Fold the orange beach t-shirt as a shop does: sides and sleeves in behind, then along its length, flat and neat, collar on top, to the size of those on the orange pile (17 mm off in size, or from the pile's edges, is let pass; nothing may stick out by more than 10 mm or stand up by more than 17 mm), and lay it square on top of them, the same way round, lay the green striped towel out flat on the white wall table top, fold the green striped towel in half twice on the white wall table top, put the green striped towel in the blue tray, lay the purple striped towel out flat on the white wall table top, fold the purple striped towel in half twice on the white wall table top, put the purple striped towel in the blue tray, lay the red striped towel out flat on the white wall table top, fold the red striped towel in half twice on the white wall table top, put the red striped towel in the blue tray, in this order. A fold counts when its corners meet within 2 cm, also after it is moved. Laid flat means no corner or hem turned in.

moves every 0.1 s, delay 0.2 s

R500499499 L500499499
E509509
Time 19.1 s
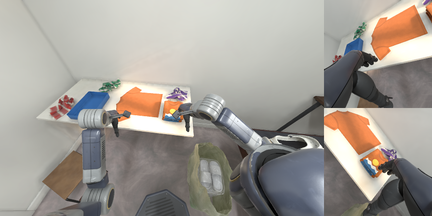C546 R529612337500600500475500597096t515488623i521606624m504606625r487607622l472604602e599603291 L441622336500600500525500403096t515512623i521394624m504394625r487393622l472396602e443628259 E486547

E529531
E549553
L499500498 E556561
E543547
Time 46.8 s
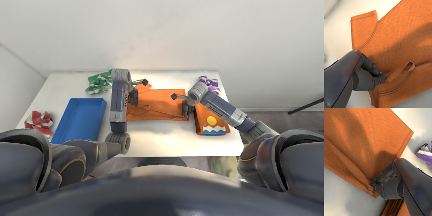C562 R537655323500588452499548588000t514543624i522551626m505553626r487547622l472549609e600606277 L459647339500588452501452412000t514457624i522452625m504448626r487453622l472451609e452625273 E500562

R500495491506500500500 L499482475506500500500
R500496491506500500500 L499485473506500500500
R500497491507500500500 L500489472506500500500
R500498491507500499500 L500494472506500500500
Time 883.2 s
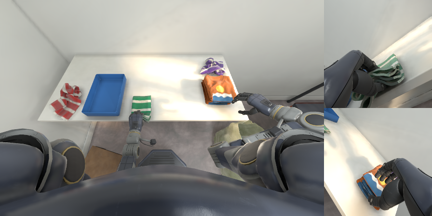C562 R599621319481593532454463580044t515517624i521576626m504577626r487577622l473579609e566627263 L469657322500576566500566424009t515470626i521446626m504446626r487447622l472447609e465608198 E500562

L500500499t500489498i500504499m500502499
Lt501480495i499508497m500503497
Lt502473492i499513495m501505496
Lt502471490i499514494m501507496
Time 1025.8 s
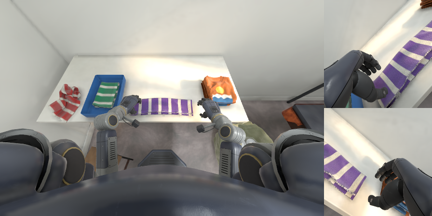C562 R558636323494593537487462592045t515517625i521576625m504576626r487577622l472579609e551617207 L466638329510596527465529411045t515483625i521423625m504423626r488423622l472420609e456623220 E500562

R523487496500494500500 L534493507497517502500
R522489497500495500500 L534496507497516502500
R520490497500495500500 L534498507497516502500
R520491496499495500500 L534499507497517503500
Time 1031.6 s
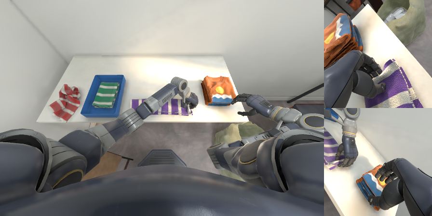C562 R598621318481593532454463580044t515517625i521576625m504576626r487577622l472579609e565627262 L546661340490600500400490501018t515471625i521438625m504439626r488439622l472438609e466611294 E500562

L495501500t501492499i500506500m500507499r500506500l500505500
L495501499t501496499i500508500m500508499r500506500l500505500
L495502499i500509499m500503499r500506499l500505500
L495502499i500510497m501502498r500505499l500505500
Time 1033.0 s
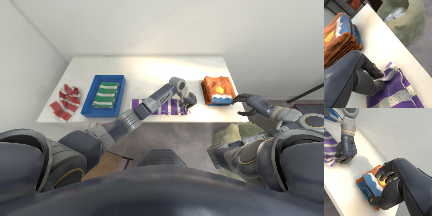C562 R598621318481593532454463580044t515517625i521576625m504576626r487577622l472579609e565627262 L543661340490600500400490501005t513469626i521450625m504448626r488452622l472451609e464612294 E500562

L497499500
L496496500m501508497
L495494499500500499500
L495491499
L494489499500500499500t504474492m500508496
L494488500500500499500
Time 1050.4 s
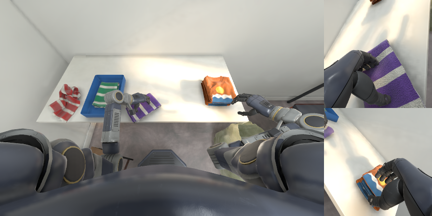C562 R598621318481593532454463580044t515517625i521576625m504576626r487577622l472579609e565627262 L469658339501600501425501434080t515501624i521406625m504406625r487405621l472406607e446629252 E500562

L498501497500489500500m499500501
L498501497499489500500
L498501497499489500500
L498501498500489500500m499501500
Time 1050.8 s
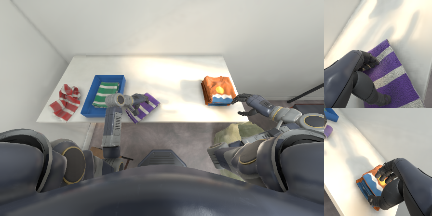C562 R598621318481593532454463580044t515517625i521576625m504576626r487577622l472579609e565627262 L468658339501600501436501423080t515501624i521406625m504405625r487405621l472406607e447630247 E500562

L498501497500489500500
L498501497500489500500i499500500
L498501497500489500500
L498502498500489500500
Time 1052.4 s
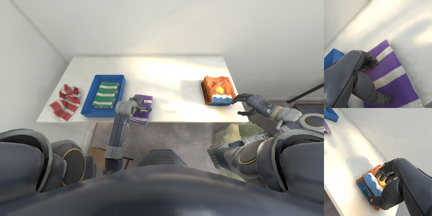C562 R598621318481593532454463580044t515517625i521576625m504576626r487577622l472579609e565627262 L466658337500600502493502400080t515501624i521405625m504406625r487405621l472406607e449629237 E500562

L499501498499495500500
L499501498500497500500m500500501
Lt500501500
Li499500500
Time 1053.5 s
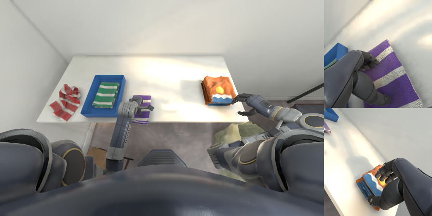C562 R598621318481593532454463580044t515517625i521576625m504576626r487577622l472579609e565627262 L465658337500600502502502400080t515501624i521405625m504406626r487405621l472406607e450629236 E500562

L500493497502500500500t500507500i500494500l500496498
L500489496504500500500t500505499m500495500e506498491
L501486494505500500500i500501500m500500501r500501500e508497488
L501486492506500500500t500494502i500505501m500504501r500506500l500503501
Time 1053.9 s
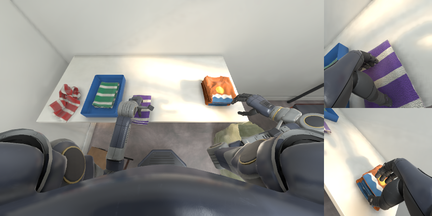C562 R598621318481593532454463580044t515517625i521576625m504576626r487577622l472579609e565627262 L465657336500600503502503400092t515507625i521399625m504400625r487400621l472402606e450628235 E500562

L501487490507501500500t500498500i500502500m500502500r500499500l499498499
L501490489507501500500t500494501i500502500m500501500r500503500l499500500
L501492487508500500500t500501500i500499500r500497500l499495498
L501493484510500500500
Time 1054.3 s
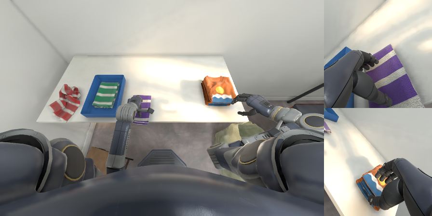C562 R598621318481593532454463580044t515517625i521576625m504576626r487577622l472579609e565627262 L466651333500599511502511401088t515505625i521402626m504401625r487403621l473406607e454627228 E500562

L501494482511501500500
L500495480510501500500l500498499
L500496480510501500500
L500498481510500500500
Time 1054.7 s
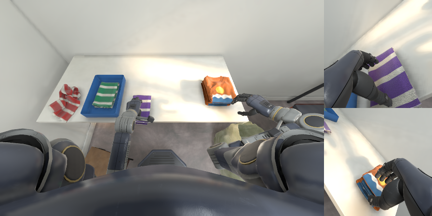C562 R598621318481593532454463580044t515517625i521576625m504576626r487577622l472579609e565627262 L467648328500597525501525403090t515506625i521401626m504401625r487401621l472401605e459620213 E500562

L500501482509500500500
L500503482508500500500
L500506482508500500500
L501509482508500500500
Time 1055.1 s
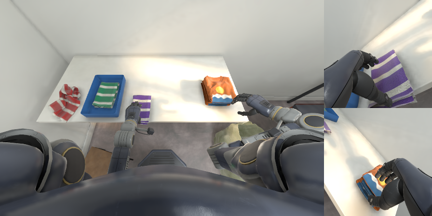C562 R598621318481593532454463580044t515517625i521576625m504576626r487577622l472579609e565627262 L467647320500592539500539408090t515506625i521401626m504401625r487400621l472400605e462609199 E500562

L501510483507500500500
L500511486507500500500
L499512488507500500500
L499513490507500500500
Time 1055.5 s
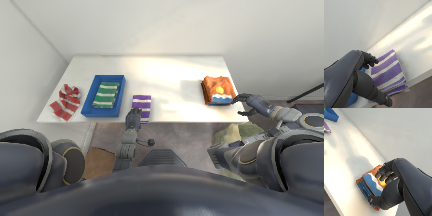C562 R598621318481593532454463580044t515517625i521576625m504576626r487577622l472579609e565627262 L468650313500587549500549413090t515506625i521401626m504401625r487400621l472400605e465599190 E500562

L499515492507500500500
L500517493507500499500e497504502
L499517495507500499500
L499516497508500500500
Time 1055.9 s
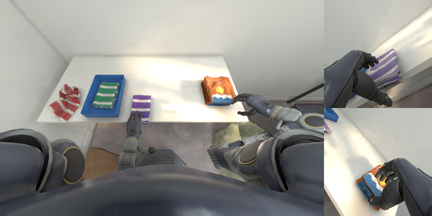C562 R598621318481593532454463580044t515517625i521576625m504576626r487577622l472579609e565627262 L468656309499581558500558419090t515506625i521401626m504401625r487400621l472400605e468596189 E500562

L499515499510500500500
L499515500513500500500
L500514502514500500500
L500512504514500500500
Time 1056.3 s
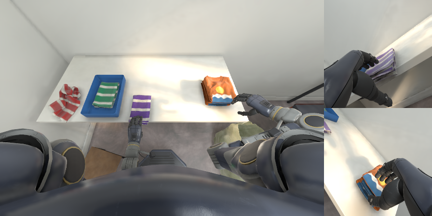C562 R598621318481593532454463580044t515517625i521576625m504576626r487577622l472579609e565627262 L468663308500573569500569427090t515506625i521401626m504401625r487400621l472400605e466600191 E500562

L499509505513500500500
L499506507510500500500
L500502510507500500500
L500498514504500500500
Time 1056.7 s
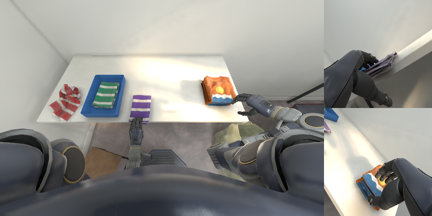C562 R598621318481593532454463580044t515517625i521576625m504576626r487577622l472579609e565627262 L468667310499557582500582443090t515506625i521401626m504401625r487400621l472400605e466608198 E500562

L499496516503500500500
L499494515503500500500
L499492511503500500500
L499490505503500500500
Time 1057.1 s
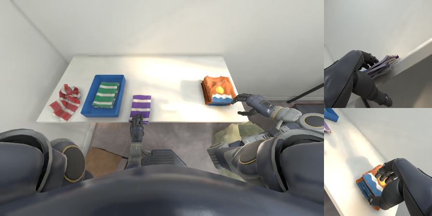C562 R598621318481593532454463580044t515517625i521576625m504576626r487577622l472579609e565627262 L468667316499550587500587450090t515506625i521401626m504401625r487400621l472400605e465613204 E500562

L500489500
L500490499502500500500
L499493499
L499496500
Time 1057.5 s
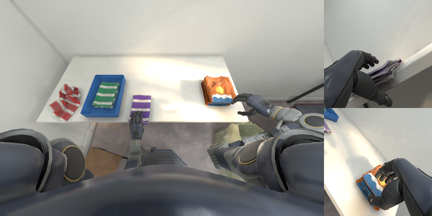C562 R598621318481593532454463580044t515517625i521576625m504576626r487577622l472579609e565627262 L468663319499547588500588453090t515506625i521401626m504401625r487400621l472400605e465613204 E500562

hold
hold
L499498499
L499497498
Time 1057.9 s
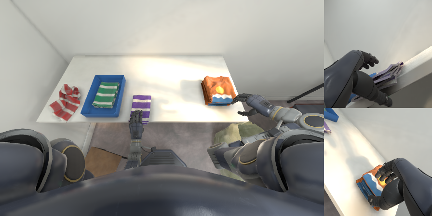C562 R598621318481593532454463580044t515517625i521576625m504576626r487577622l472579609e565627262 L468661319499546589500589454090t515506625i521401626m504401625r487400621l472400605e465613204 E500562

L500495498
L500493498
L499492498498500500500
L499491499497500500500t500499500
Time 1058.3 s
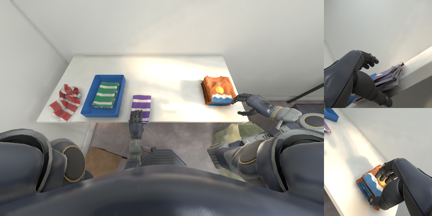C562 R598621318481593532454463580044t515517625i521576625m504576626r487577622l472579609e565627262 L468659319499546589500589454091t515507625i521401626m504401625r487400621l472400605e465612203 E500562

L499491500496500499500
L500491501495500499500
L499492502494500500500
L499493502494500500500
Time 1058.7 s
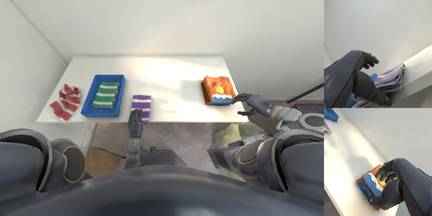C562 R598621318481593532454463580044t515517625i521576625m504576626r487577622l472579609e565627262 L468656319500550586500586450089t515506625i521401626m504401625r487400621l472400605e465610200 E500562

L499495502495500500500
L500497502496500500500
L500498501
hold
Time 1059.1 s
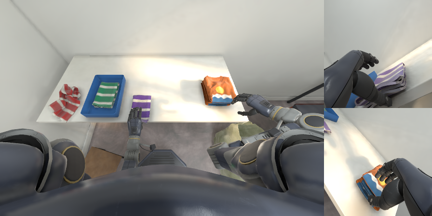C562 R598621318481593532454463580044t515517625i521576625m504576626r487577622l472579609e565627262 L468654320499558582500582442090t515506625i521401626m504401625r487400621l472400605e466607198 E500562

hold
L499498500499500500500t500493500i500507500m500508500r500509500l500507503
L499497500498500500500t500489500i500511500m500512500r500512500l500510504
L500498500498500500500t500490500i500510500m500512500r500512500l500509503
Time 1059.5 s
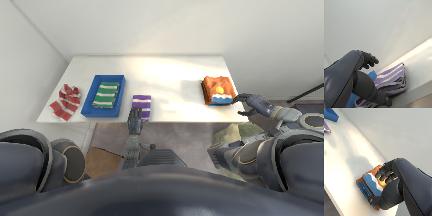C562 R598621318481593532454463580044t515517625i521576625m504576626r487577622l472579609e565627262 L468653320499559581500581441089t515505625i521401626m504401625r487401621l472401605e466607197 E500562

L500499500498500500500t500491500i500509500m500512500r500512500l500509502
L499500500498500500500t500490500i500510500m500510500r500506500l500507501
L499501499498500500500t500491500i500509500m500505500r500505500l500505500
Lt500493500i500504500m500503500r500504500l500504500
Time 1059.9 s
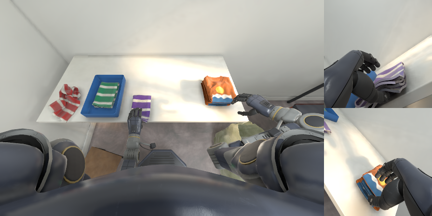C562 R598621318481593532454463580044t515517625i521576625m504576626r487577622l472579609e565627262 L468653321499561579500579439060t515492625i521416626m504418626r487418622l472414609e466606197 E500562

L499500500498500500500t500498500i500502500l500503500
L499500501t500501499i500502499r500504500l500505500
L500501500498500500500t500496499i500506499m500502499r500507500l500508500
L499501500498500500500t500498500i500500499m500501500r500499500l501500500
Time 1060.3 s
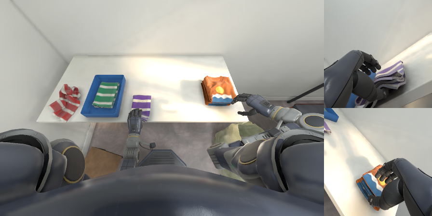C562 R598621318481593532454463580044t515517625i521576625m504576626r487577622l472579609e565627262 L468653321499564577500577436048t515485625i521422626m504422626r487422622l472419609e466606197 E500562

L499500501498500500500t500499500i500498500r500497500l500497500
L499501501498500500500
L499501500498500500500
L499500500498500499500
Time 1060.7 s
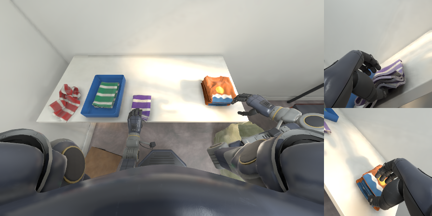C562 R598621318481593532454463580044t515517625i521576625m504576626r487577622l472579609e565627262 L468654321499566575500575434045t515484624i521423625m504423625r487423622l472421609e466606197 E500562

L500501500
L499501500499500500500
L499502498
hold
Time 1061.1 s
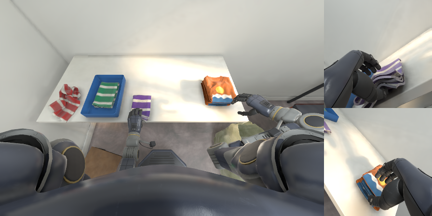C562 R598621318481593532454463580044t515517625i521576625m504576626r487577622l472579609e565627262 L468654321500568573501573432046t515484624i521423625m504423626r487422622l472421609e466606197 E500562

hold
hold
hold
hold
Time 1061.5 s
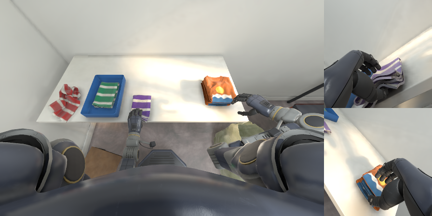C562 R598621318481593532454463580044t515517625i521576625m504576626r487577622l472579609e565627262 L468655321499568573500573432046t515484624i521423625m504423626r487422622l472421609e466606197 E500562

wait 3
Lt500499500m500501500r500501500
L499499500499500500500t500495500i500504500m500505500r500505500l500504500
Lm500505500
L500500500498500500500t500495500i500504500m500505500r500505500l500504500
L500501499t500496500i500504500m500505500r500505500l500504500
L499502499498500500500t500496500i500504500m500505500r500505500l500505500
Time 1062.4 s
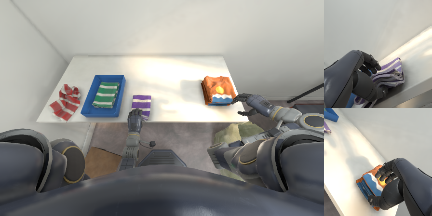C562 R598621318481593532454463580044t515517625i521576625m504576626r487577622l472579609e565627262 L468655321499569572500572431039t515480624i521426625m504427626r487426622l472424609e466606197 E500562

Lt500496500i500504500m500505500r500505500l501505500
L499501499498500500500t500496500i500504500m500505500r500505500l501505500
L499502499t500496500i500504500m500505500r500505500l500505500
L500502499498500500500t500496500i500504500m500506500r500505500l500505500
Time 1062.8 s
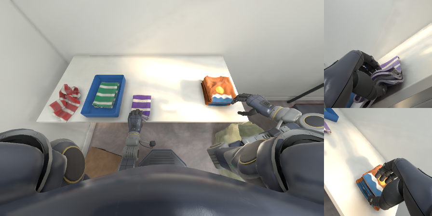C562 R598621318481593532454463580044t515517625i521576625m504576626r487577622l472579609e565627262 L468655321499571570500570429029t515476624i521431625m504433626r487432622l472429609e466606197 E500562

L500501499498500500500t500495500i500504500m500506500r500505500l500505500
L499501499498500500500t500495500i500504500m500506500r500505500l500506500
L499502499498500500500t500495500i500504500m500506500r500505500l500506500
L499501500498500500500t500495499i500504500m500506499r500505500l500506500
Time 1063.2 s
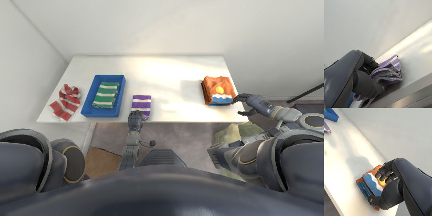C562 R598621318481593532454463580044t515517625i521576625m504576626r487577622l472579609e565627262 L468656321499573568500568427018t515471625i521436625m504440626r487439622l472436609e466606197 E500562

L499501500t500494499i500505500m500507499r500505500l500506500
L499502499499500499500t500493499i500505500m500507499r500505500l500506500
L500502498t500498500i500505500m500507499r500506500l500506500
L500501498500500500500i500506500m500502499r500506500l500506500
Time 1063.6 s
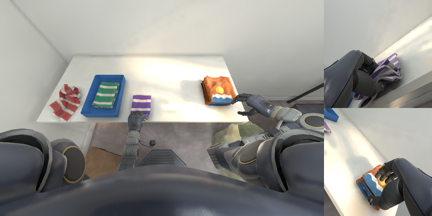C562 R598621318481593532454463580044t515517625i521576625m504576626r487577622l472579609e565627262 L468657321499575566500566425011t515469625i521440625m504445626r487445622l472443610e466606197 E500562

Li500507500
L499500499i500507499
Li500508498
Lt501484496m500505498
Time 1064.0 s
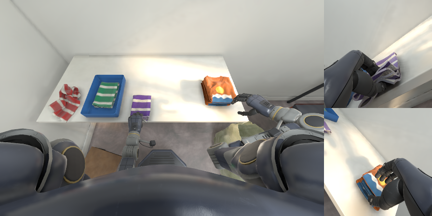C562 R598621318481593532454463580044t515517625i521576625m504576626r487577622l472579609e565627262 L468658320499575566500566425011t515472626i521445627m504447626r487452622l472451610e466606196 E500562

Lt502477493i499510496m500507497
Lt503471490i498513494m500508496
Lt503472491
hold
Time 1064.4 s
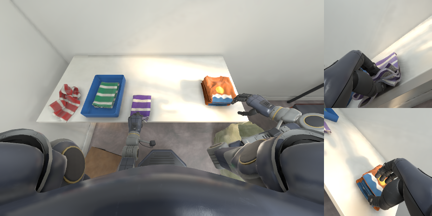C562 R598621318481593532454463580044t515517625i521576625m504576626r487577622l472579609e565627262 L468658320499575566500566425008t515471625i522448626m504448626r487452622l472451610e466606196 E500562

hold
L499496501499500500500
L499492503498500500500
L500488505497500500500
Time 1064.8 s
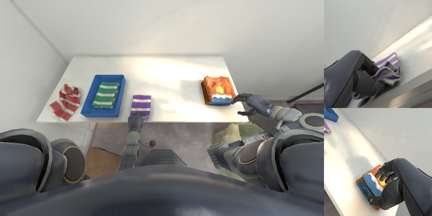C562 R598621318481593532454463580044t515517625i521576625m504576626r487577622l472579609e565627262 L468657320499576565500565424006t514468625i520447626m503447626r487451622l472451610e466606196 E500562

L500484508496500500500
L499482510494500500500
L499481511493500499500
L499480512494500499500
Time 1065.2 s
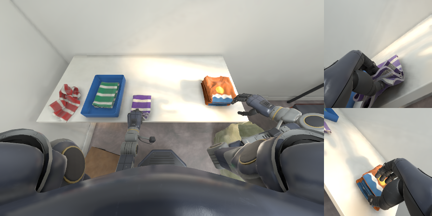C562 R598621318481593532454463580044t515517625i521576625m504576626r487577622l472579609e565627262 L468652323499579561500561421006t514468625i520446626m503447626r487451622l472451610e466607197 E500562

L499479513494500500500
L499479513494500500500
L499480512495500500500
L499481511496500500500
